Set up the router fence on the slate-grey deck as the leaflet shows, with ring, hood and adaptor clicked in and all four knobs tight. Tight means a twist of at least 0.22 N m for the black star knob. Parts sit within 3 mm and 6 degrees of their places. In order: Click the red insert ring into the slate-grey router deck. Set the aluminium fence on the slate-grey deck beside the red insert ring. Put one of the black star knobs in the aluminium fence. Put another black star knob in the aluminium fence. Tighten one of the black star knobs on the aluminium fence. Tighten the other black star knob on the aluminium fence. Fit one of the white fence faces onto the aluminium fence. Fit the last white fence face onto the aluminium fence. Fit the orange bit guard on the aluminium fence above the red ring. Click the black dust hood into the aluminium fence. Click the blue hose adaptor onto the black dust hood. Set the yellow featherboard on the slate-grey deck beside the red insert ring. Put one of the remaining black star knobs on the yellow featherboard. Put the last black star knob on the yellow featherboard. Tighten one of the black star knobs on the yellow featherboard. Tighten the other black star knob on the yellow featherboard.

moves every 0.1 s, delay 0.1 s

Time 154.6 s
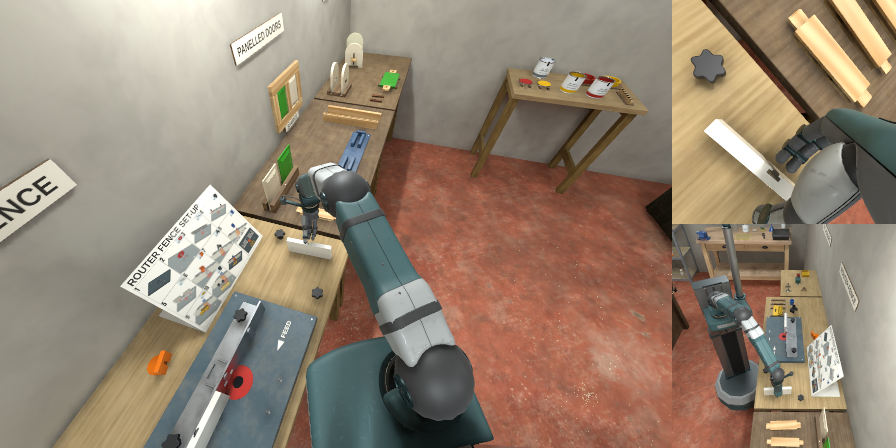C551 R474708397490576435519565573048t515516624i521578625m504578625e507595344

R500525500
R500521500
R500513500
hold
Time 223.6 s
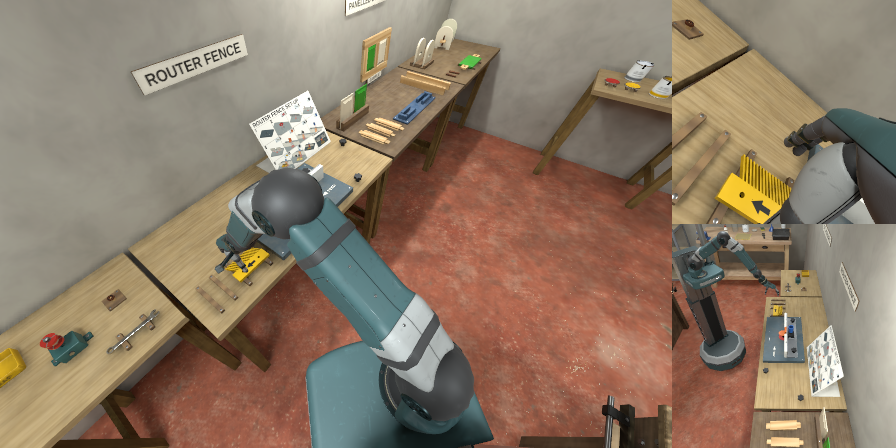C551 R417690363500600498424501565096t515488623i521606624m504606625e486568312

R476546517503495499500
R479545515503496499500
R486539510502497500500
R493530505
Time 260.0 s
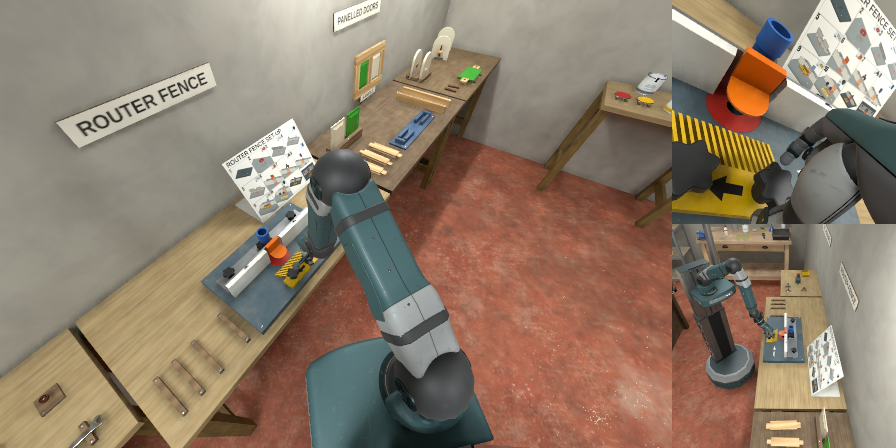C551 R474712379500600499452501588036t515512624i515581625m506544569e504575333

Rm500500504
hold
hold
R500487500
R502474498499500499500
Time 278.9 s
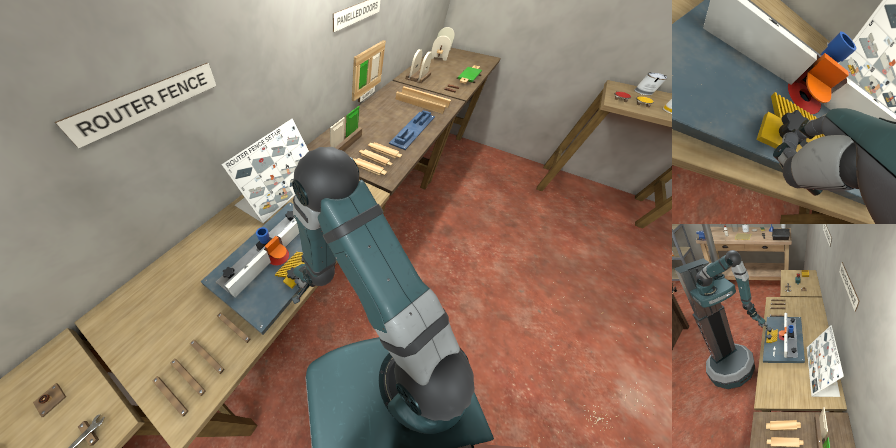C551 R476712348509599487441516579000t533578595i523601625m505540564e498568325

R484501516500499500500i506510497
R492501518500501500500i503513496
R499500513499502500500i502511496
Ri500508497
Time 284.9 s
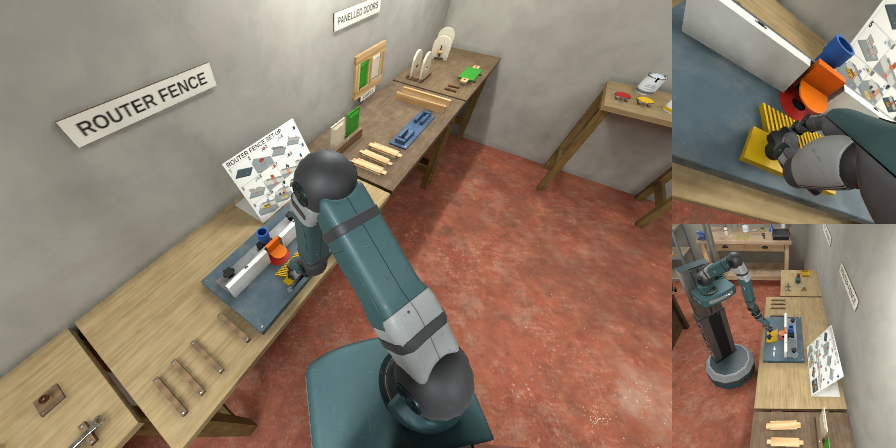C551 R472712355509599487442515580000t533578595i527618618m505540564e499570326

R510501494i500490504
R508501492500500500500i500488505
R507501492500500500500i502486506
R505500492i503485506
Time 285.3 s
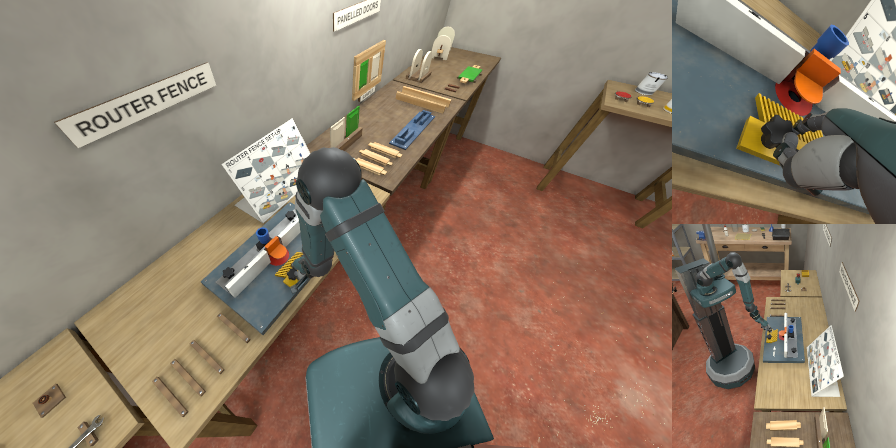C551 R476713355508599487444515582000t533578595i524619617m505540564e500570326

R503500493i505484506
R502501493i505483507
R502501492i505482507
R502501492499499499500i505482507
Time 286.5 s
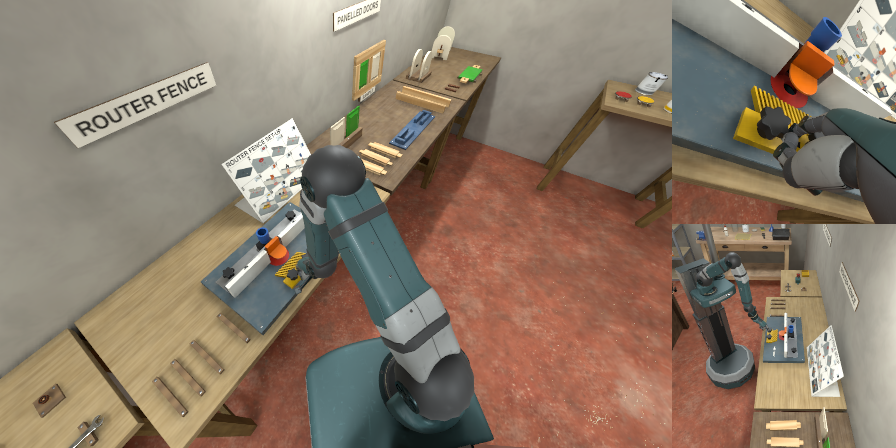C551 R479712354508599487447515583000t533578595i527610621m505540564e501569327

hold
R499501498500499499500
R500500505500500499500i505481504
R494500503500498499500i504484503
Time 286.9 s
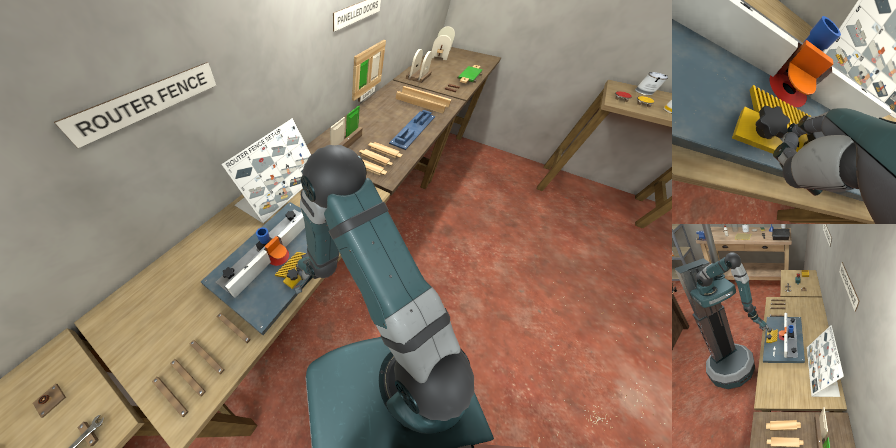C551 R479713355508599487447515584000t533578595i529605623m505540564e502569327

R488500498500496499500i502493501
R490501493i502498500
R493502490500497499500i504503499
R494503488i505507499
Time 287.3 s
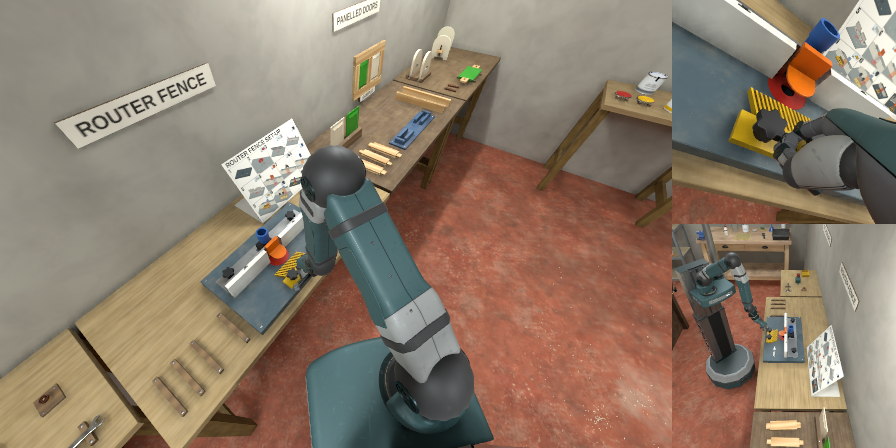C551 R477712356508599487446515583000t532577595i528587626m505540564e500569327

R495503489499497499500i505510499
R495503490499497499500i505512498
R495503491i505512497
R494503492499497498500i507512497
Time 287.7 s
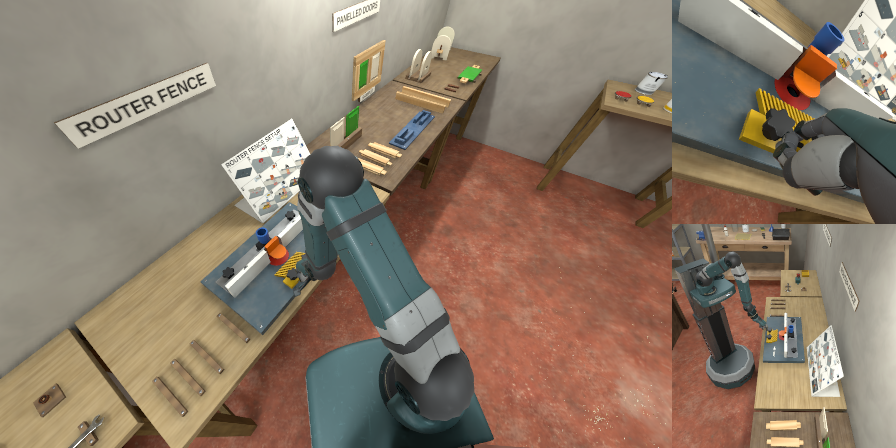C551 R477712352507599487445515582000t532578595i526593626m505540564e500569326

R494503494i508512497
R494502495i509511497
R493502495500497499500i510512496
R493502495i511512495
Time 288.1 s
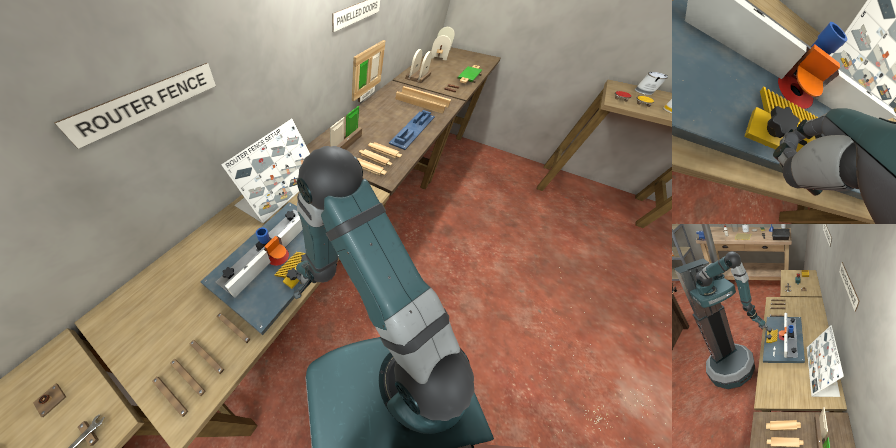C551 R478712351508599487445515582000t532578595i525600625m505540564e499569326

R493502495i511513495
Ri512513495
Ri513514494
R490501497500497499500
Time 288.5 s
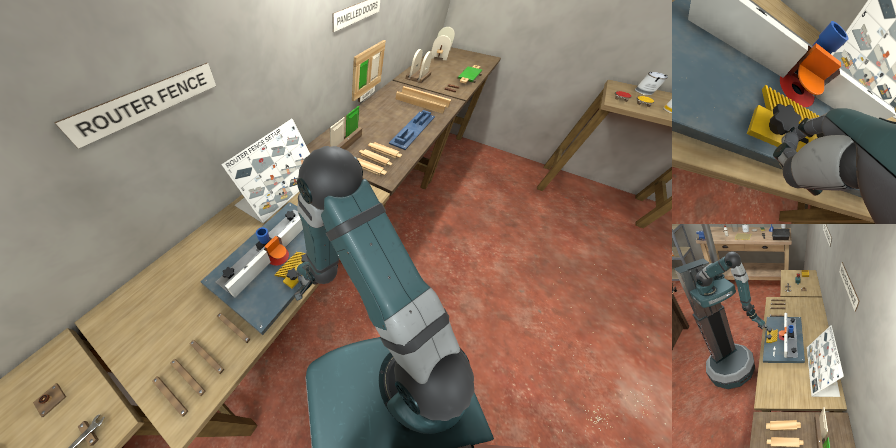C551 R479713350508599487445515582000t532578595i525604624m505540564e499569327

Ri514513493
hold
Ri515513493
R490501498i516515492
R496500498500498499500i517515491
R502496499500500499500i517515491
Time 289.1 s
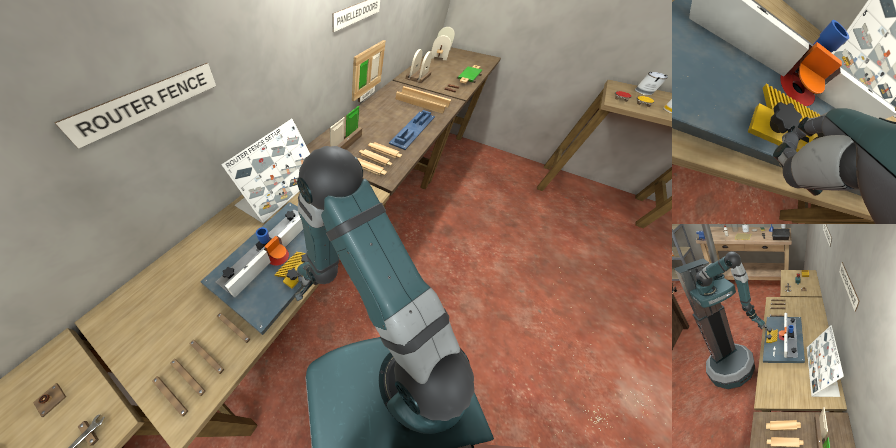C551 R479713350508599487445516582000t532578595i526607623m505540564e499569327

R502484499i515514491
R497473500501499500500i512511492
R482476509501497501500
R467487516501495500500i501502499
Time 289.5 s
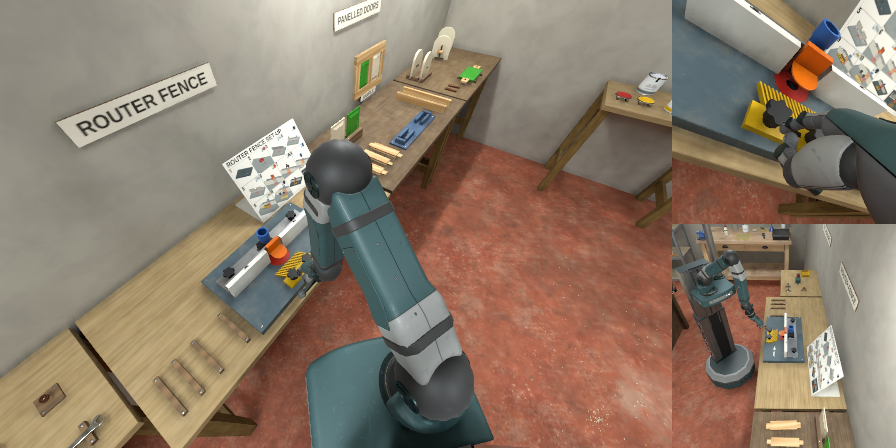C551 R482707350509599486446517583000t532578595i539616617m505540564e503564324

R466497518500495500500i489496504
R474500514500497500500i487490507
R486500507i490493505
Ri495494503
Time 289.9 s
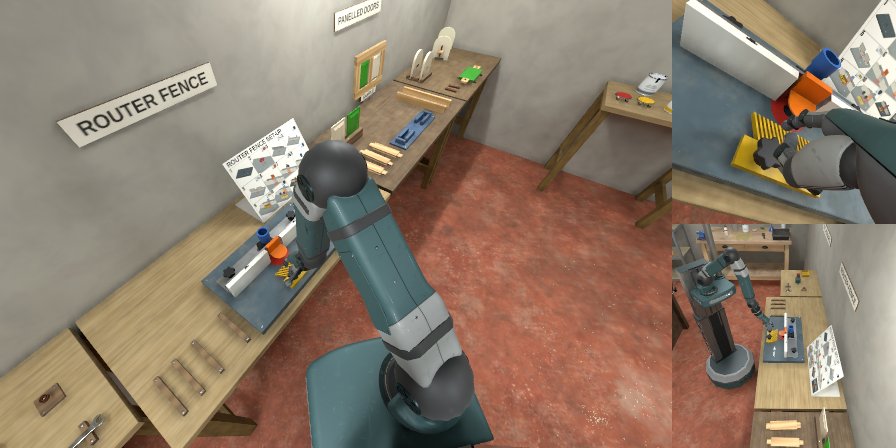C551 R471704356510599487442516579000t532578595i534616618m505540564e501563322

hold
Ri499498501
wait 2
R499500499
hold
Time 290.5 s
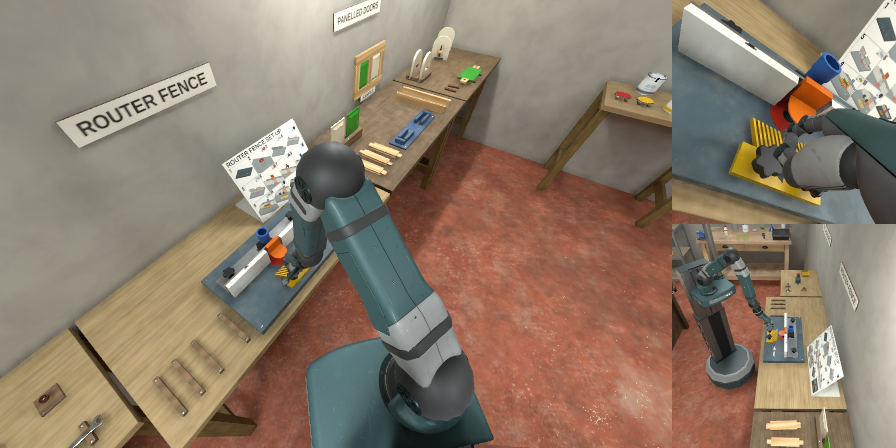C551 R469704357509599487441516579000t532578595i529610621m505540564e500564322

R499500499500500500500
hold
hold
hold
R506508504500502500500
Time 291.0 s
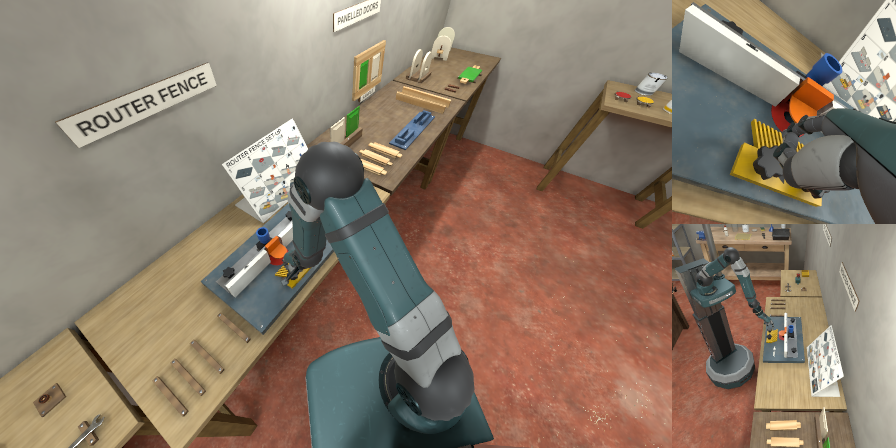C551 R469704357509599487441516579000t532578595i529610621m505540564e500564322

R511515508500503500500
R509519506
R504518501
R502512494
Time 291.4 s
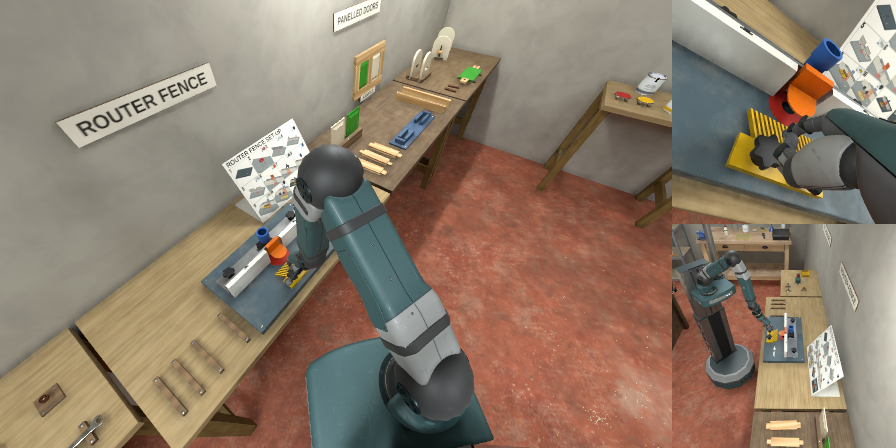C551 R472709358509599487443516581000t532578595i529610621m505540564e500568325

R503505490
R505501490
R507500492
R508500492
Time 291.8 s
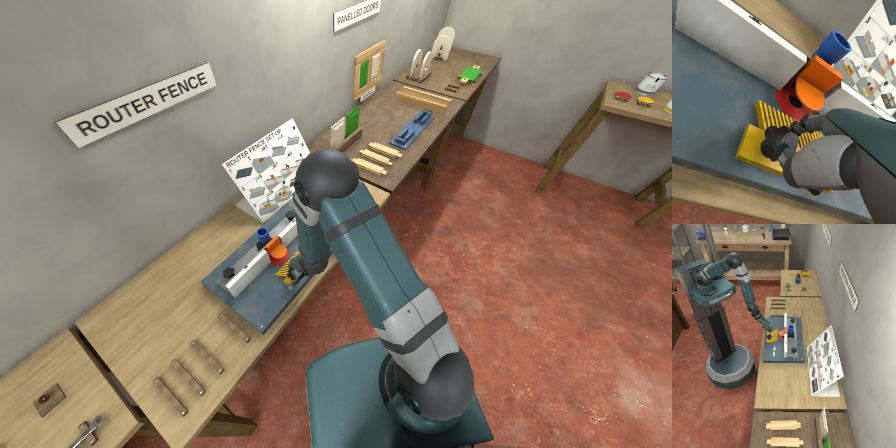C551 R473713356509599487443516581000t532578595i528616619m505540564e499570326

R508500492i501494503
R509500491500501500500
R509500491i499488506
R508500492i498484508
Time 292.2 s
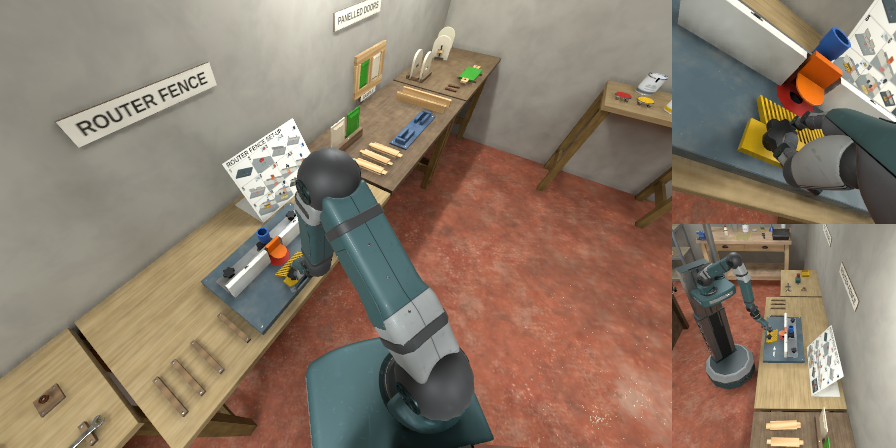C551 R475713355509599487444516581000t532578595i532624614m505540564e500570326

R507500492i497481509
R507500492i496478510
R508500492i495475511
R508500491i494472512
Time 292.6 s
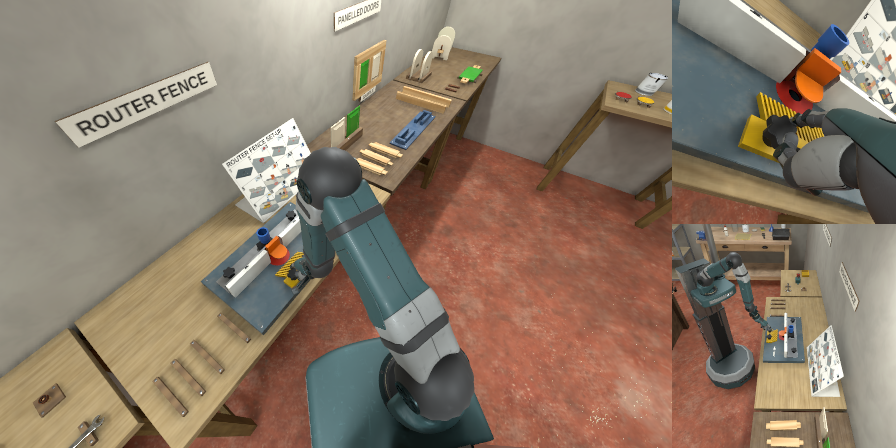C551 R477713354509599487444515582000t532578595i533627612m505540564e501569326

R508500491499501500500i494471512
R508501491i493468513
Ri493467513
Ri493464513
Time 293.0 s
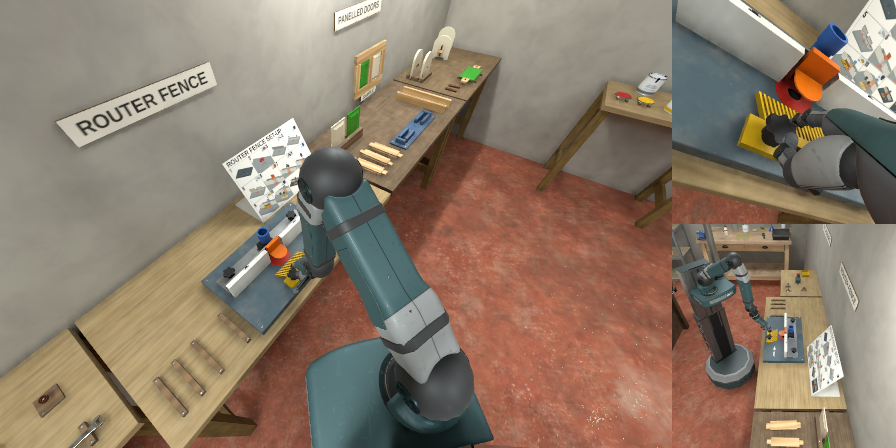C551 R477713354508599487445516582000t532578595i532626613m505540564e501569326

Ri493463513
R508501490i493460512
Ri493459512
Ri493458512
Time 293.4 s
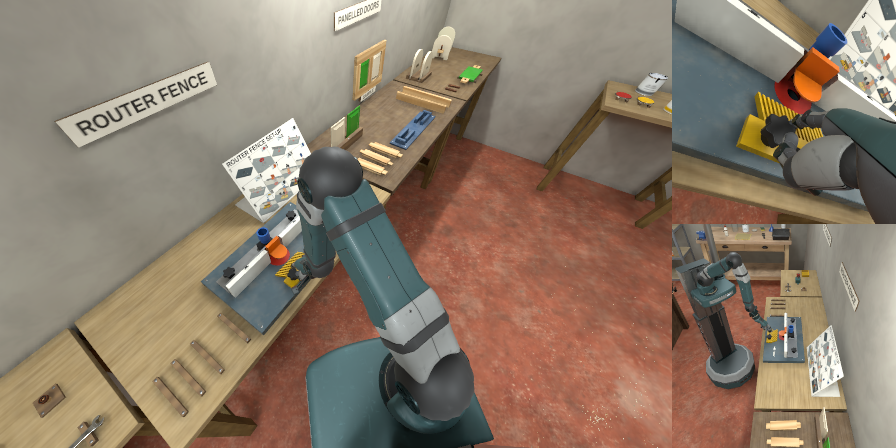C551 R477713354508599487445515582000t532578595i531624614m505540564e501569326

Ri493456511
R507501490
R503501496
R500500502
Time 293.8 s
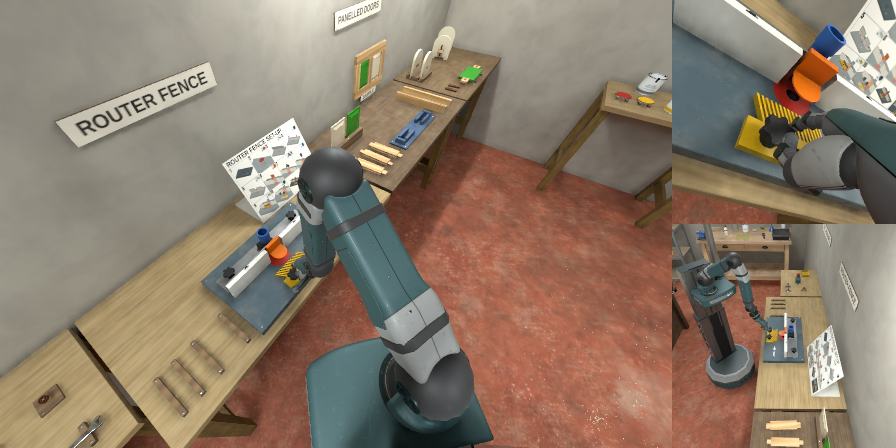C551 R477712355508599487445515582000t532578595i529620616m505540564e501569326

R497497506
R498490508i496464505
R506476507499502499500i497468503
R518464507500504500500
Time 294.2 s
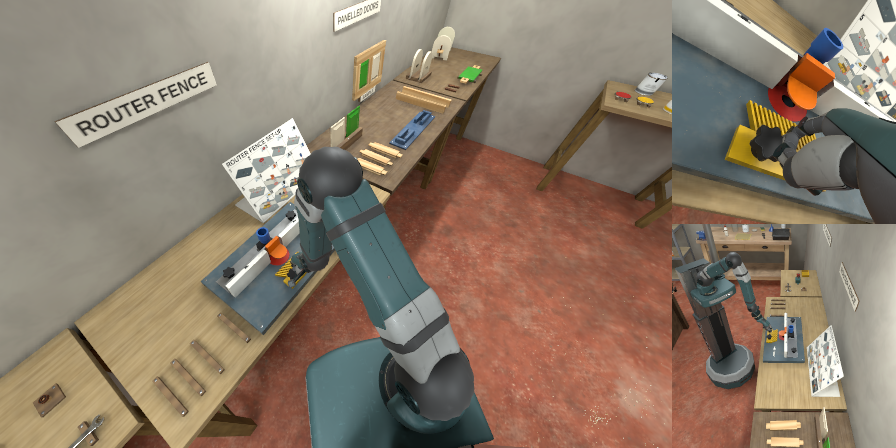C551 R474711359508599487445516582000t532578595i526600624m505540564e501569326

R532464510501508500500i501498501
R543473515500511500500i504523498
R548478519499513500500i504527496
R550478519499514500500
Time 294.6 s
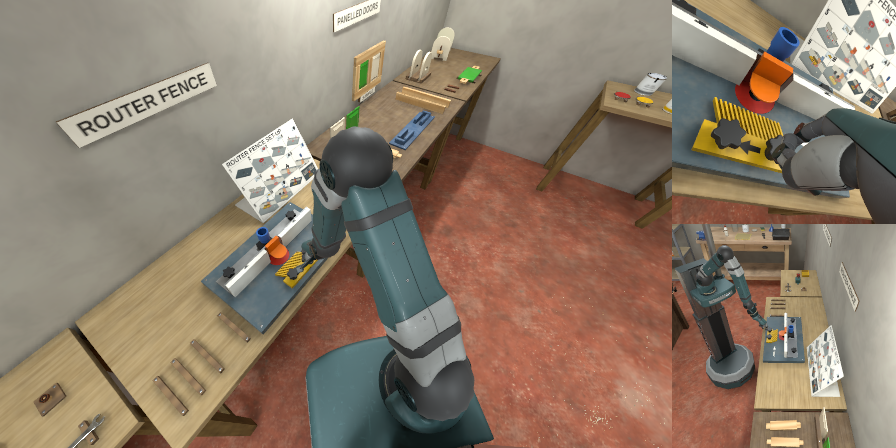C551 R485698364507599486454516587000t533577595i525588626m505540564e511558323

R551477517500514500500i502510497
R551477517500513500500i501505498
R551477519500513499500
R552477519500513499500
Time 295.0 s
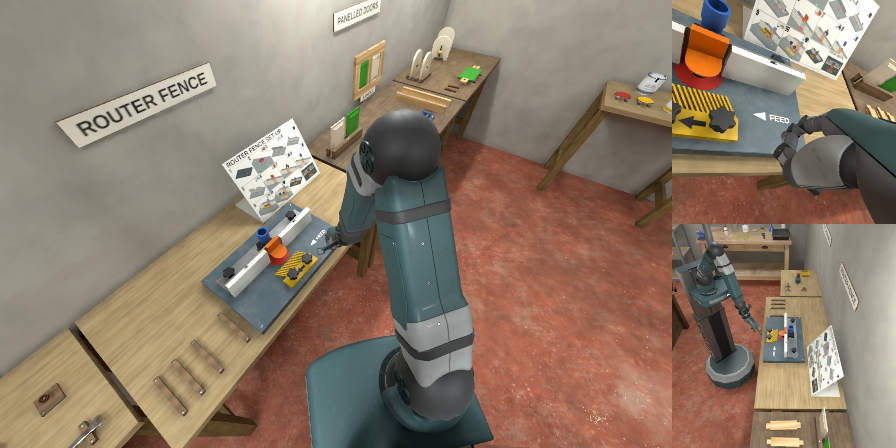C551 R504688371504599485472516595000t533578595i529609622m505540564e524551320

R551477518500513499500
R548479516500512500500
R539484513500509500500
R528489510500506499500
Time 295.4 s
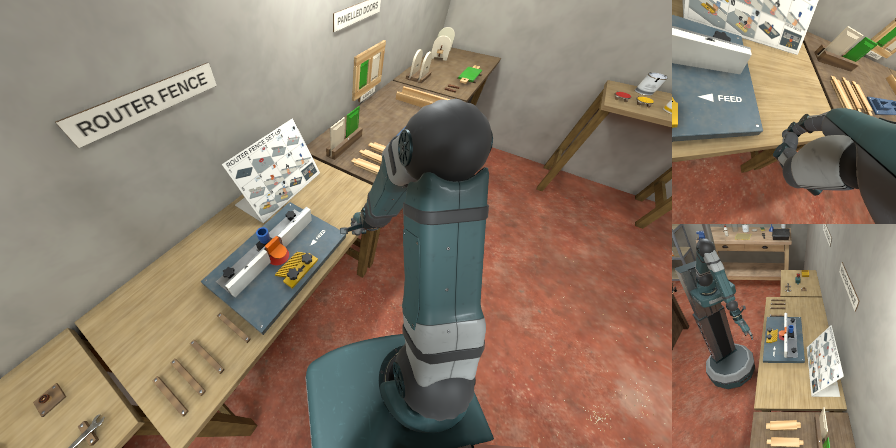C551 R524679378501599484490516598000t533578595i529610621m505540564e535546316

R515494505
R506498502500501500500
R502500500
hold
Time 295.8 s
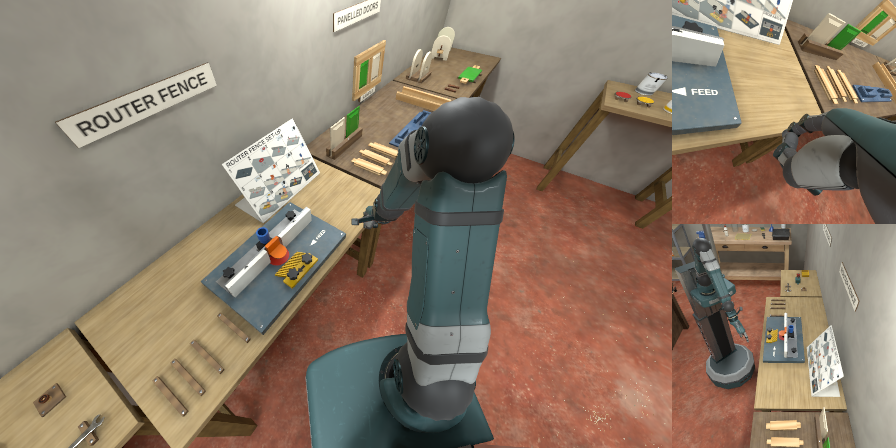C551 R531676381500599484496516599000t533578595i529610621m505540564e538545314

hold
hold
hold
hold
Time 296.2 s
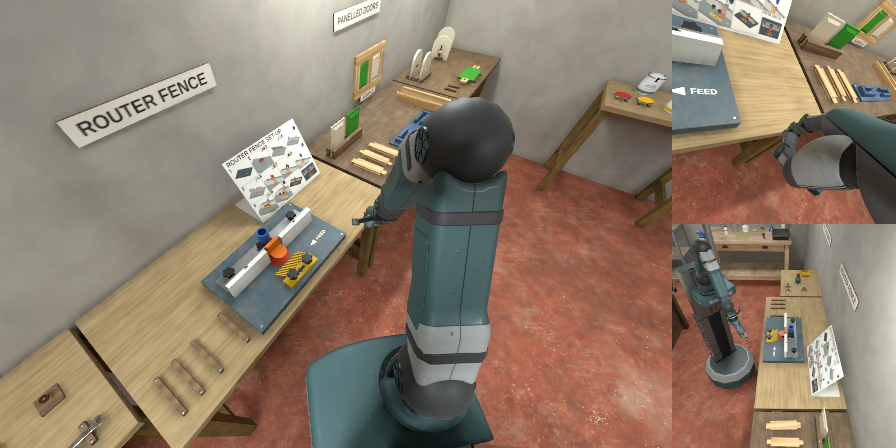C551 R531676381500599484496516599000t533578595i529610621m505540564e538545315

hold
hold
hold
hold
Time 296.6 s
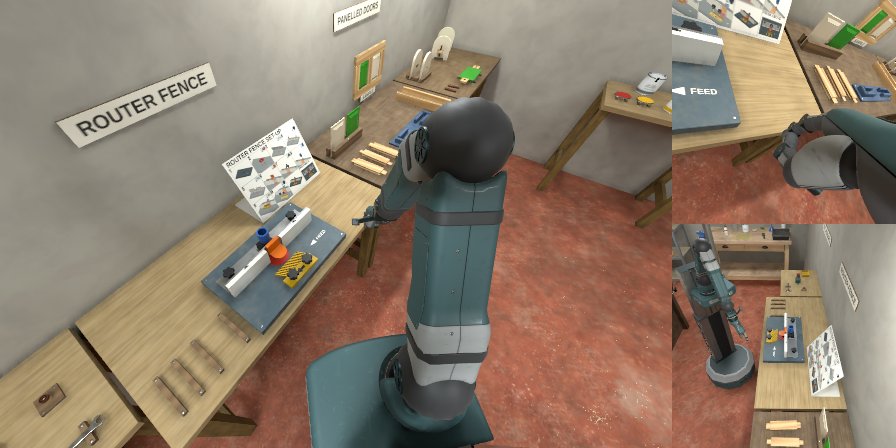C551 R531676381500599484496516599000t533578595i529610621m505540564e538545314

done
